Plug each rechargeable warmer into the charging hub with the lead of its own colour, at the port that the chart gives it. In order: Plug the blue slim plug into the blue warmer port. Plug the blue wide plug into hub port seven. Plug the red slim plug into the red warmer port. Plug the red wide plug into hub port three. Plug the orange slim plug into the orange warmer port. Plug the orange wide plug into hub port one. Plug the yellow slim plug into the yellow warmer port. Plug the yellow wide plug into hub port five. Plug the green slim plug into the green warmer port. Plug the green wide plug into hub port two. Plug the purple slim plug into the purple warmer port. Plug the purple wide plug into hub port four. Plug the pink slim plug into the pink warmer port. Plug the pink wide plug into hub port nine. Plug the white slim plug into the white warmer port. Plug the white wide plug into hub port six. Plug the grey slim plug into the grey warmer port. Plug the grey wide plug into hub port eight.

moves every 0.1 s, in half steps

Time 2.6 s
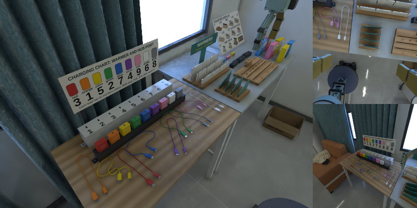C541 R630593469500600500571500570176e659424391

hold
R500504500
R500514500e500514500
R500530500e500530500
R500544500e500544500
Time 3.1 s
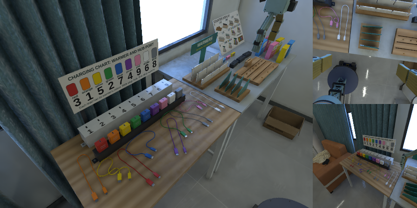C541 R630595469500600500571500570176e659427391

R500554500e499548504
R500554500e499548504
R500550500e499546502
R500544500e500544500
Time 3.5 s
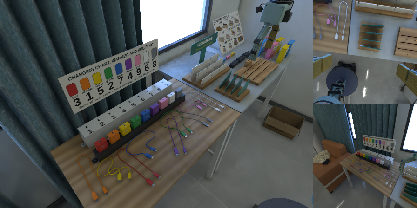C541 R630607469500600500571500570176e659437392

R500544500e500544498
R500544500e500544500
R500542500e500542498
R500542500e500542498
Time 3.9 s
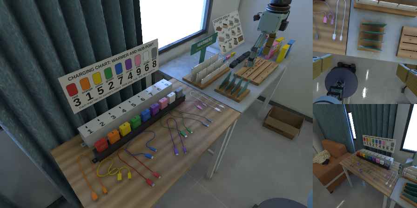C541 R630615469500600500571500570176e659446392

R500542500e500542498
R500542500e500542498
R500536500e501540496
R500524500e504534491
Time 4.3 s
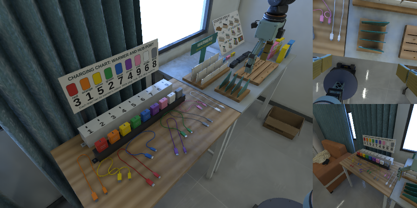C541 R630624469500600500571500570176e659455392

hold
hold
R500500500
hold
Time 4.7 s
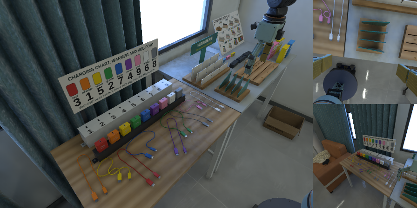C541 R630625469500600500571500570176e659457391

hold
R490502494500500498460
R476506487498498499460
R455512474497496495460
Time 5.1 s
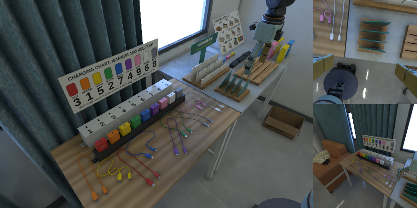C541 R628626467501600500571500570163e658457391

R438516464494496493460
R416518452494496491460
R407520448494496491460
R402522445492494492460
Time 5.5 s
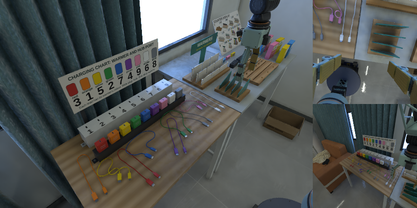C541 R613629459507600496569498572136e646460390

R402524443492494492460
R404524445490494492500
R404522443490494492460
R404524445490494492460
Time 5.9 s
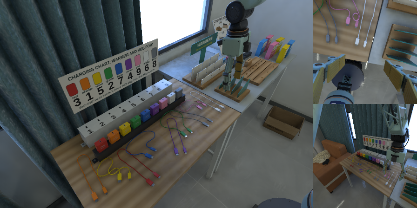C541 R593634447515598492566496575109e630465389

R402524443490496494460
R404524443490496494460
R406524444490494494466
R402524445490494494500
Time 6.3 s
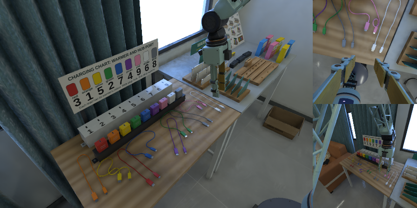C541 R574638435522597487562496578051e614473388

R404524445490496492500
R404524445490496492500
R404524445490496494500
R404524445490494494500
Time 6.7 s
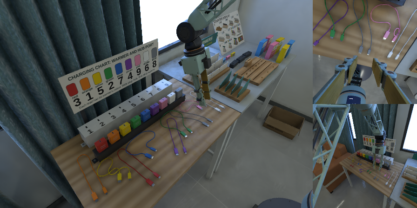C541 R554643424530594483559496581046e596483385

R404524445490494494500
R404526445492496492500
R404526445492496492500
R404526443490496494500
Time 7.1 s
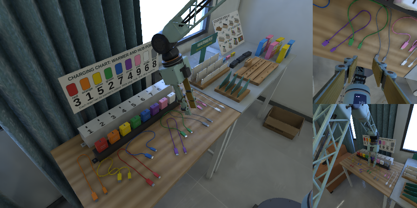C541 R534648412538590480555496583046e580496382

R404524445490496494500
R404524445490496492500
R402526445490494492500
R404528445490494492500
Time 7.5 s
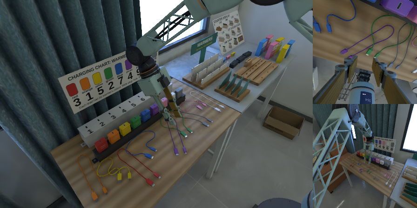C541 R514653401544586476552497586046e564512377

R406526444492496494500
R404526445492496494500
R407524446490496492500
R414524451490496492500
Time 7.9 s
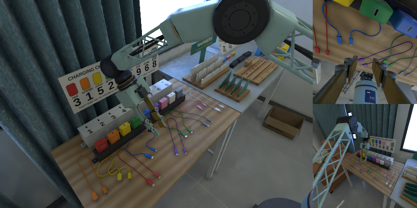C541 R495657389551582474548498588046e549533371

R426524458492498494500
R447516469495500497500
R467512481496500499500
R486504493
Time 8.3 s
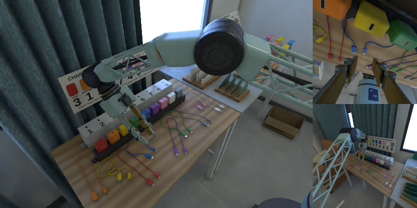C541 R483660382555579473546499589046e541551368

hold
hold
hold
hold
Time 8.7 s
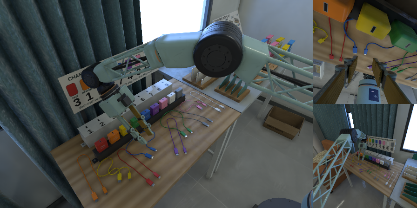C541 R483661382554579472546500589046e540552368

hold
R504512499500500500478
R509526496
R517548492
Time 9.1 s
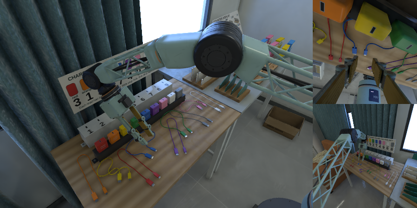C541 R484663381554579472546500589038e540552368

R520558489500502500500
R520558489
R513546493
R505528497
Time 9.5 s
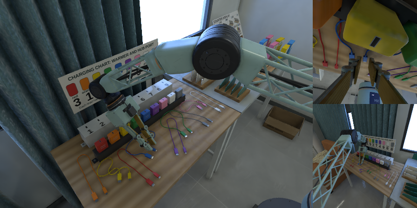C541 R487674379555578471547500588024e540554368

R502514500
hold
hold
hold
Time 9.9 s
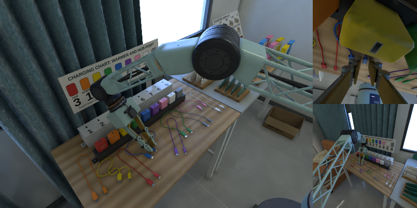C541 R487676379554579471547500588024e540554368

hold
R500504500500500500490
R500504500500500500490
R500504500500500500490
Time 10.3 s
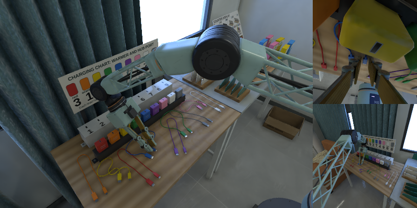C541 R487676379554579471547500588017e540554368

R500504500500500500490
R500502500500500500486
hold
hold
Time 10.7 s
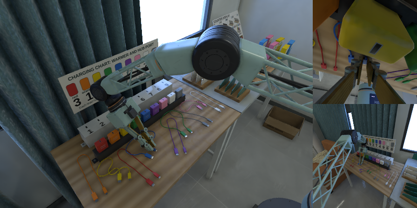C541 R487676379554579471547500588012e540554368

hold
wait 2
R500494500499500502500
R500484500499498504500
R501466504498494511500
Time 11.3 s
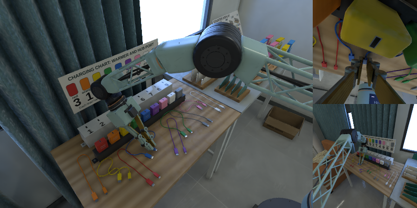C541 R487674379553580471546501589012e540552368

R502454508498490517500
R502448516498486525500
R501448520497484530500
R500450527498482533500
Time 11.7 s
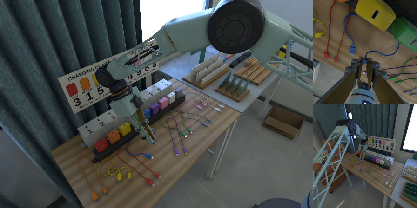C541 R488664383542587474536511593012e547534368

R501452529496480534500
R502452533496480536500
R502456533496480536500
R502456533496482536500
